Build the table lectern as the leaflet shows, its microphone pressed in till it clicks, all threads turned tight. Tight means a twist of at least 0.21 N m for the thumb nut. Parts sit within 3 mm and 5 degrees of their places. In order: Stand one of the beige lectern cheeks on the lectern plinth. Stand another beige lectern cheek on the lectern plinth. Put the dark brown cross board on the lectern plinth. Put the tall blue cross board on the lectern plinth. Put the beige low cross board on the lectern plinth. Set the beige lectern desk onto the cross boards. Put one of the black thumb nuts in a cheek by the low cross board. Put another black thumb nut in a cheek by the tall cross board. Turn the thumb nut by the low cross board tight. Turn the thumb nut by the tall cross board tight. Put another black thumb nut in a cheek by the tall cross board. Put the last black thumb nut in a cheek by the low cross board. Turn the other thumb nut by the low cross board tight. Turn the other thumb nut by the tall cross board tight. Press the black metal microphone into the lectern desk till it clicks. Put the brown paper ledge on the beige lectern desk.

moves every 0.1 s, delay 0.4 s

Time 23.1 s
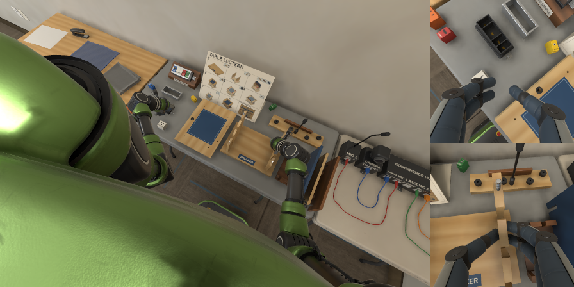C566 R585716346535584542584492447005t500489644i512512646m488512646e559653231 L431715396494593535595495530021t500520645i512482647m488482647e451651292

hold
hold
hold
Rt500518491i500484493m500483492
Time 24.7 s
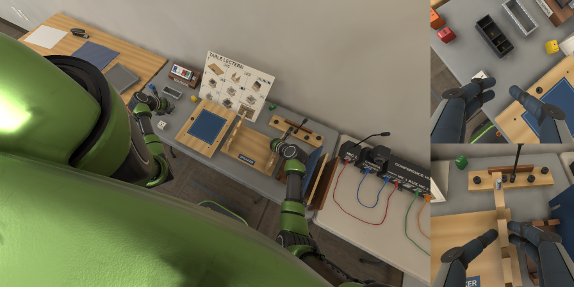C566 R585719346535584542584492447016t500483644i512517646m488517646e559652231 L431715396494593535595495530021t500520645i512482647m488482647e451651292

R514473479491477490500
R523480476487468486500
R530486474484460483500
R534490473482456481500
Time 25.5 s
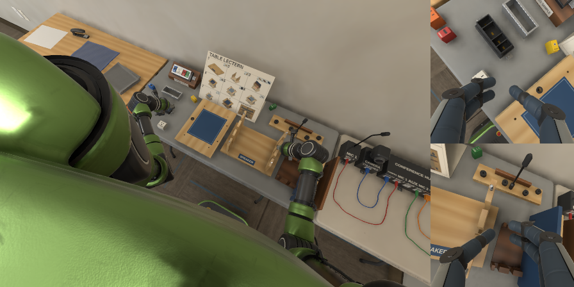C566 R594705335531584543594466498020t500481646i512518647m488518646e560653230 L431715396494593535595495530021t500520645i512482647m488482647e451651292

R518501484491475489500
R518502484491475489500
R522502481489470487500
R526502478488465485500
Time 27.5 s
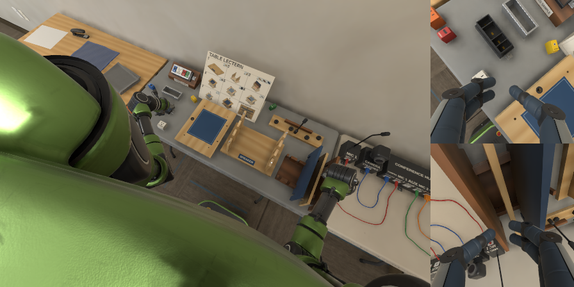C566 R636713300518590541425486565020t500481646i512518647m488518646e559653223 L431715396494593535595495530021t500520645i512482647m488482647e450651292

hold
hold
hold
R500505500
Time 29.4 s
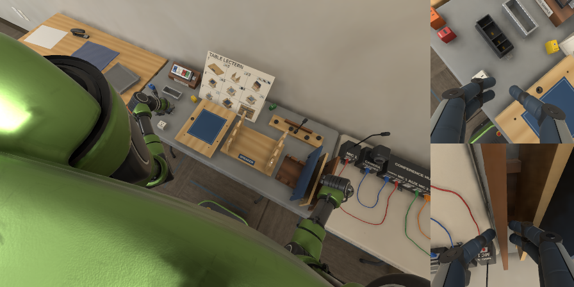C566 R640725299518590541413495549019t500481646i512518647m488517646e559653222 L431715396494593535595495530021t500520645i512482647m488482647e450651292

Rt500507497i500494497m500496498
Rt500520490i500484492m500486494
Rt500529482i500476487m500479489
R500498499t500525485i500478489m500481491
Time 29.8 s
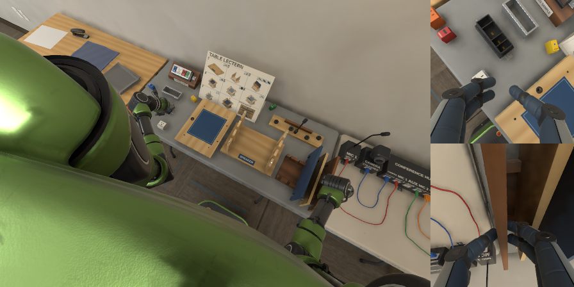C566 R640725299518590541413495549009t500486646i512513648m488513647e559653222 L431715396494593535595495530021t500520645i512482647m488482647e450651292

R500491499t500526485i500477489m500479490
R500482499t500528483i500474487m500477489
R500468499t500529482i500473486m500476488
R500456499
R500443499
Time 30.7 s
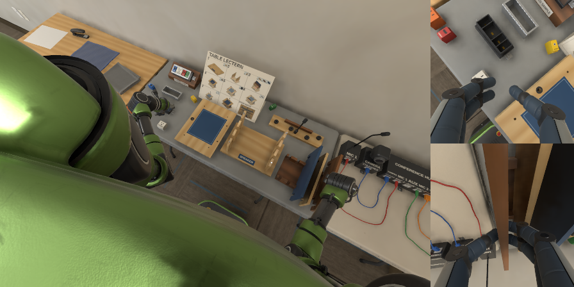C566 R640714299518590541413495549005t500489644i512512647m488512646e558654220 L431715396494593535595495530021t500520645i512482647m488482647e450651292

R489433507500494500500
R479443513500488500500
R470456519500483500500
R463473524500479500500
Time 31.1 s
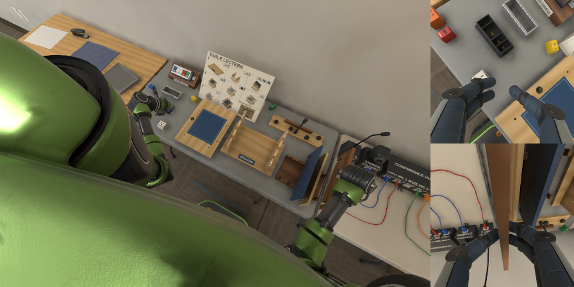C566 R640691299518590541413495549005t500489644i512511647m488512646e558653221 L431715396494593535595495530021t500520645i512482647m488482647e450651292

R459486527500477500500
R457495528500476500500
R457498529501476500500
R458499529501476500500
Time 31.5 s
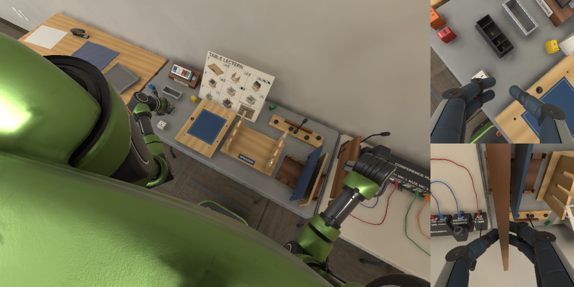C566 R632672304512590542407496536005t500489644i512511647m488512646e559653223 L431715396494593535595495530021t500520645i512482647m488482647e450651292

R457499528501475501500
R457499528500475501500
R457498529500475501500
R458498529500476500500
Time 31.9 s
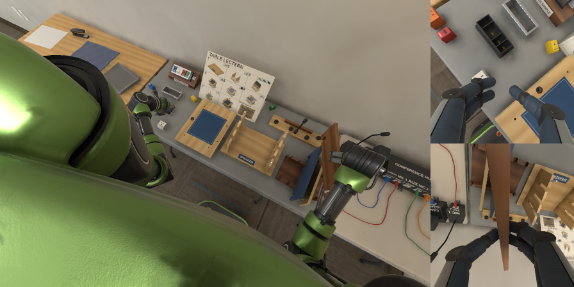C566 R617670314500590544400496508005t500489644i512512647m488512646e558653223 L431715396494593535595495530021t500520645i512482647m488482647e450651292

R457498529501476500500
R457499529501476501500
R457499529501475501500
R458500529500475501500
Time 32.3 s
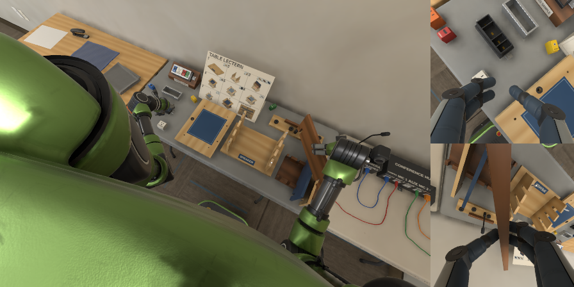C566 R602670325487590542402495478005t500489644i512512647m488512646e559653226 L431715396494593535595495530021t500520645i512482647m488482647e450651292

R458500529500476500500
R457502529501476500500
R457504529501476500500
R457508529501476501500
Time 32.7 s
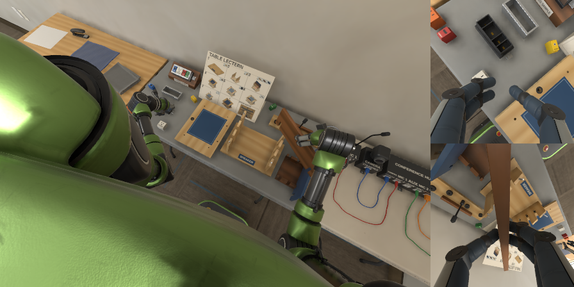C566 R587671335475590536413495451005t500489644i512511647m488512646e560652231 L431715396494593535595495530021t500520645i512482647m488482647e450651292

R459512528500476501500
R463520525500479501500
R470525520500483500500
R480526512501489500500
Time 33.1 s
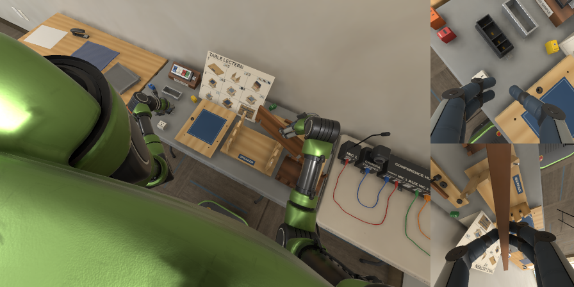C566 R571672346466590527431495428005t500489644i512511647m488512646e560651240 L431715396494593535595495530021t500520645i512482647m488482647e450651292

R490521506501494500500
R497513500
hold
Ri500473485m500476487
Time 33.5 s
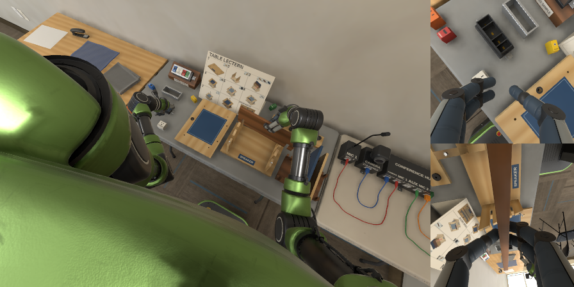C566 R558680354460590517450495413005t500489644i512511647m488512646e559649246 L431715395494593535595495530021t500520645i512482647m488482647e451651291

hold
hold
R500506499500500501500
R500513499499500501500
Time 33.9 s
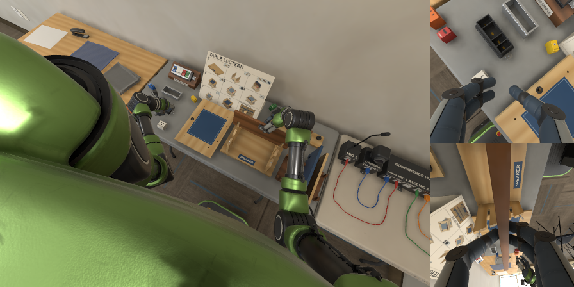C566 R557684355459590516454495412005t500489644i512511647m488512646e559649246 L431715395494593535595495530021t500520645i512482647m488482647e451651291

R501520499
R501524499498499501500
R501527499498499502500
R500527499
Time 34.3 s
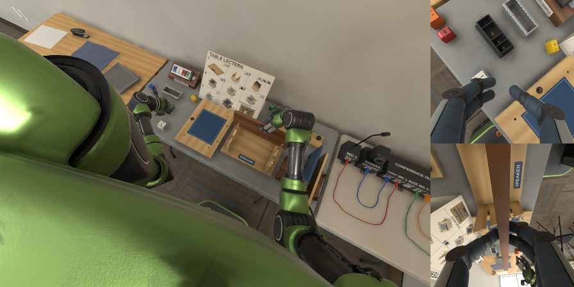C566 R557687355459590516454494412005t500489644i512511646m488512646e559649246 L431715395494593535595495530021t500520645i512482647m488482647e451651291

R500523499499500501500
R500517499
R501512499
R502508500500500500500
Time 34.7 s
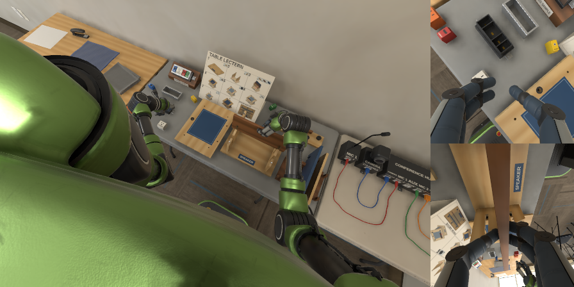C566 R557696355457589513455491411005t500489644i512511646m488512646e560649247 L431715396494593535595495530021t500520645i512482647m488482647e451651291

R502506500
R501505500
R500506498
R500506498
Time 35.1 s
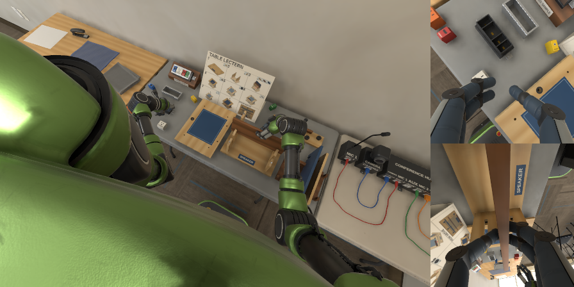C566 R557702356457589513455491411005t500489644i512511646m488512646e560649247 L431715395494593535595495530021t500520645i512482647m488482647e451651291

R500505497
hold
Ri500472485m500475487
hold
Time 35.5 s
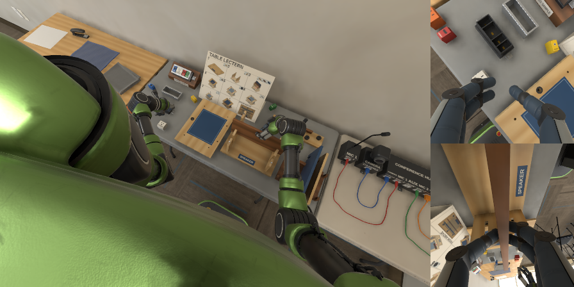C566 R557704356457589513455490411005t500489644i512511646m488512646e560648247 L431715395494593535595495530021t500520645i512482647m488482647e451651291

hold
R500505499
R500512499
R500518499
R501519498
R501519498
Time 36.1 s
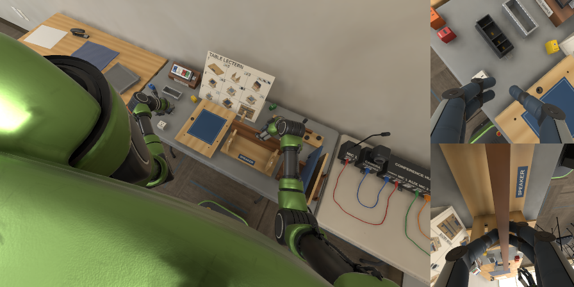C566 R557705356457589513455491411005t500489644i512511646m488512646e560648247 L431715395494593535595495530021t500520645i512482647m488482647e451651291

R501519498
R501521498
R500522498
R500521499
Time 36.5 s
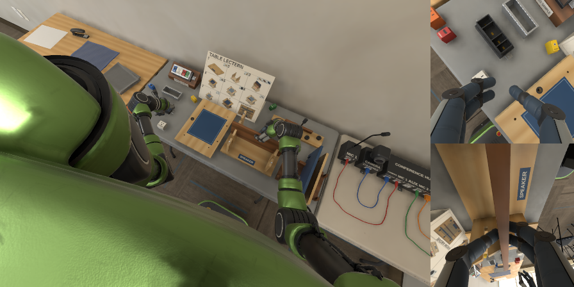C566 R557711356457589513455490411005t500489644i512511646m488512646e560648248 L431715395494593535595495530021t500520645i512482647m488482647e451651291

R500518499
R501511499
hold
hold
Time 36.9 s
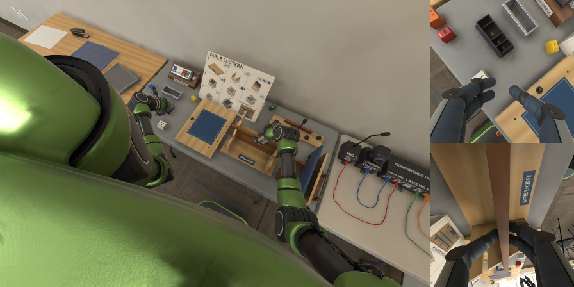C566 R557719356457589513455490411005t500489644i512511646m488512646e560648250 L431715395494593535595495530021t500520645i512482647m488482647e451651291

Rt500527484
hold
R500499498t500521489i500478489m500481491
Rt500508497i500492497m500493497
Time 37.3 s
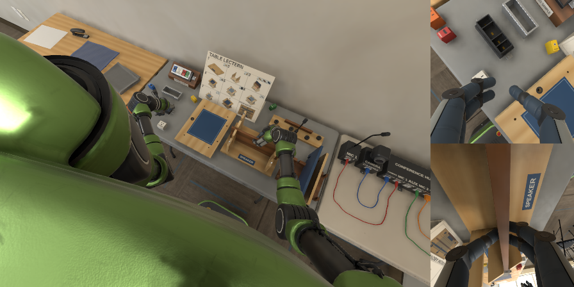C566 R557724356457589513455491411005t500489644i512511646m488512646e560647251 L431715395494593535595495530021t500520645i512482647m488482647e451651291

Rt500499500i500501500m500501500
Rt500498500i500502500m500502500
R500500499t500497500i500503500m500503500
Rt500497500i500504500m500504500
Rt500495500i500505500m500504500
hold
Ri500502500
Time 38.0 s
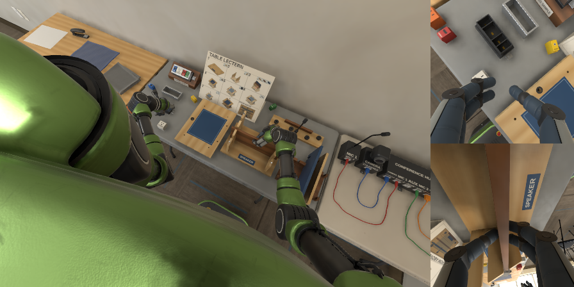C566 R557723356457589513455491411011t500486645i512514647m488514646e560647251 L431715396494593535595495530021t500520645i512482647m488482647e451651292

Rt500499501
R501498498t500499501
R502493498
R504486497
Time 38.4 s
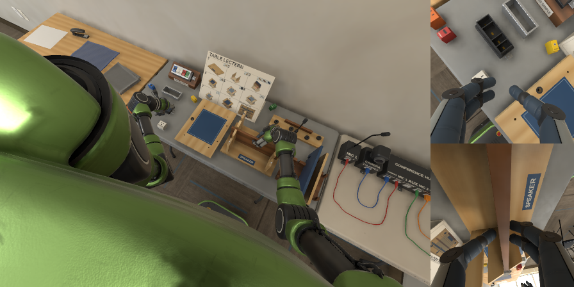C566 R557724356457589513455491411020t500481645i512518647m488518646e560647251 L431715396494593535595495530021t500520645i512482647m488482647e451651291

R509475494500503499500
R515468490499507498500
R525465481497516497500
R535468473496524495500
R541474466495530494500
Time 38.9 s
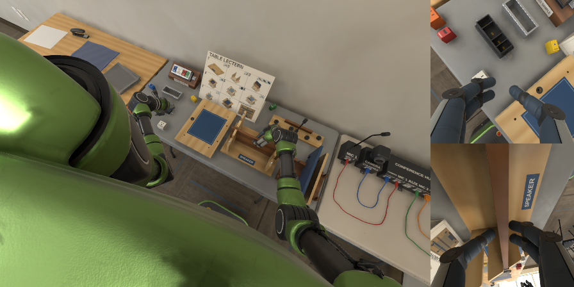C566 R558721355457589513454491411021t500480646i512518647m488518646e560648249 L431715396494593535595495530021t500520645i512482647m488482647e451651291

R542481465495532494500
R537488469496530495500
R531493474497525496500
R524497480498520497500
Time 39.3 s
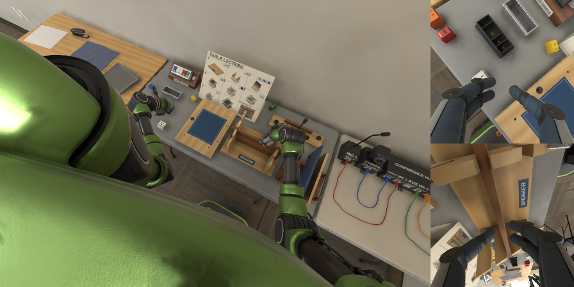C566 R567710349464591518437490423021t500480646i512518647m488518646e559651239 L431715396494593535595495530021t500520645i512482647m488482647e451651291

R520498483499516497500
R522499481500518497500
R527498477500522497500
R530498474501524498500
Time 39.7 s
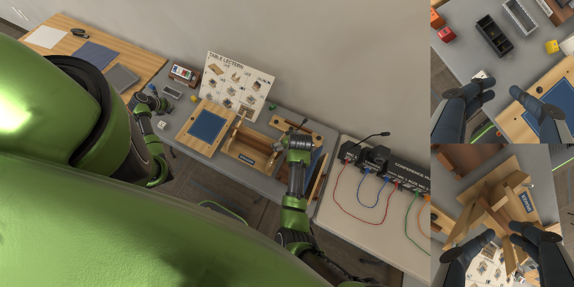C566 R579705339476594524415492449021t500480646i512518647m488518646e558652232 L431715396494593535595495530021t500520645i512482647m488482647e451651292

R530498474501524498500
R525499478501520498500
R520500482501517498500
R521501483502517499500
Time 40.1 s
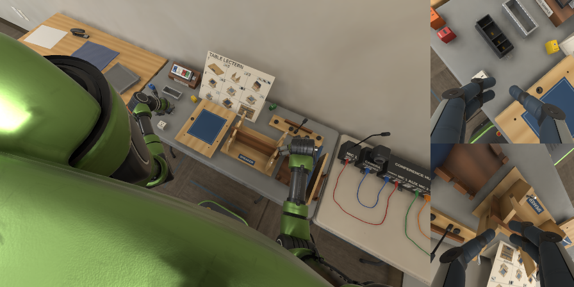C566 R588705333485595529405494470021t500480646i512518647m488518646e558653227 L431715396494593535595495530021t500520645i512482647m488482647e451651292

R525502480503520499500
R532505473504525499500
R537508468506530499500
R538510467506530499500
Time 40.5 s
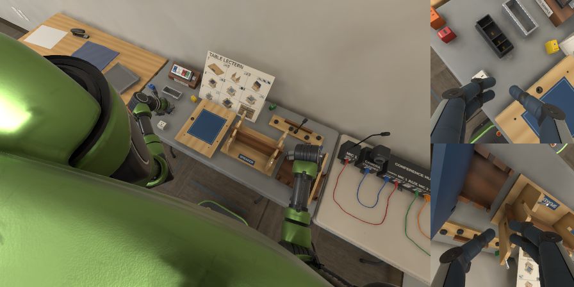C566 R597705326495594533400496494021t500480646i512518647m488518646e557653223 L431715396494593535595495530021t500520645i512482647m488482647e451651292

R534511470506528499500
R527509477505522499500
R519507484504516499500
R511504491
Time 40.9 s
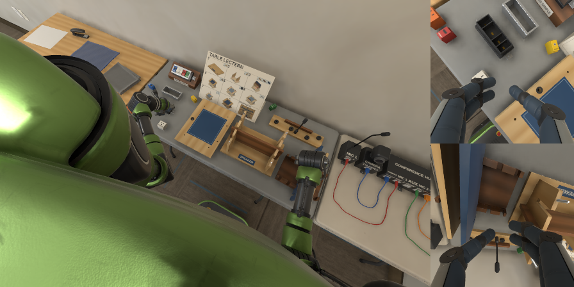C566 R608707317506592538403496524021t500480646i512518647m488518646e556654219 L431715396494593535595495530021t500520645i512482647m488482647e451651292

hold
R501500498500501500500
hold
hold
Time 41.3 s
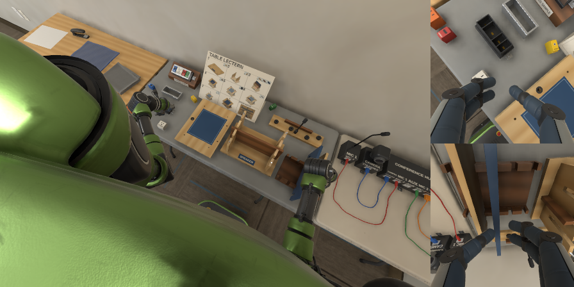C566 R617710310517590540412495548021t500480646i512518647m488518646e555654218 L431715396494593535595495530021t500520645i512482647m488482647e450651292

R501505500
R502511501
R502518502
R503522503
R502521503
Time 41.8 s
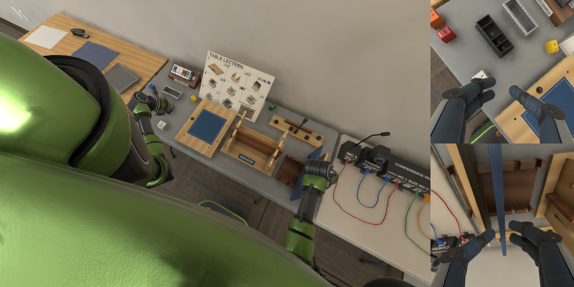C566 R618710309518590540413495549021t500480646i512518647m488518646e555654218 L431715396494593535595495530021t500520645i512482647m488482647e451651292

R502517503
R501510501
hold
R500501499
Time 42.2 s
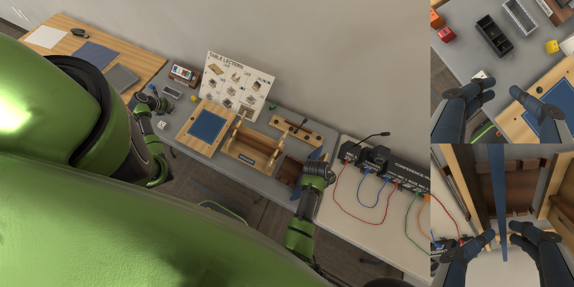C566 R619717310518590540413495549021t500480646i512518647m488518646e556654220 L431715396494593535595495530021t500520645i512482647m488482647e451651292

hold
hold
Rt500506500i500494500m500496501
hold
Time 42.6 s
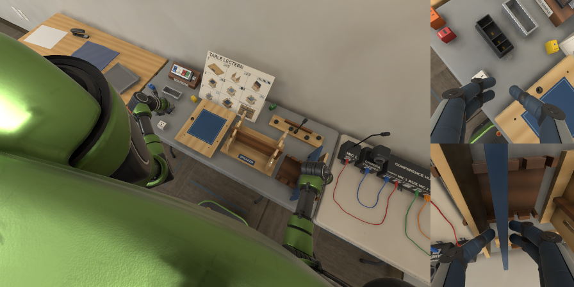C566 R619720311518590540413495549021t500480646i512518647m488518646e557654221 L431715396494593535595495530021t500520645i512482647m488482647e451651292

Rt500506500i500494500m500496501
Rt500505500i500495500m500494500
Rt500507497i500494498m500494498
Rt500520489i500483492m500484492
R500496499t500529482i500475487m500477488
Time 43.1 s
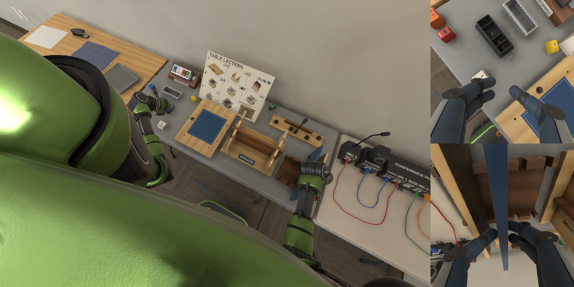C566 R619720311518590540413495549011t500486646i512514647m488515647e557654221 L431715396494593535595495530021t500520645i512482647m488482647e450651292

R501488499t500525485i500478489m500480490
R501475499t500526485i500477489m500479490
R500462499t500527484i500476488m500478489
R499448499i500475487m500477488
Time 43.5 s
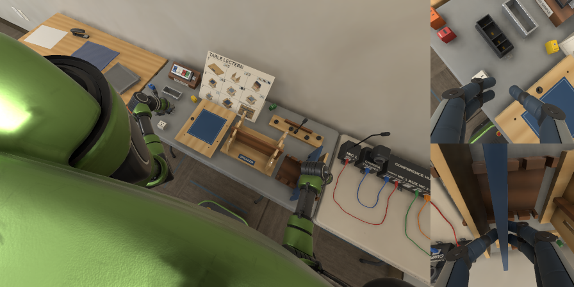C566 R619720311517590540413495549006t500489644i512512647m488512646e557654221 L431715396494593535595495530021t500520645i512482647m488482647e450651292

R499438499
R500432499
R500430499 L500499499
R500429499
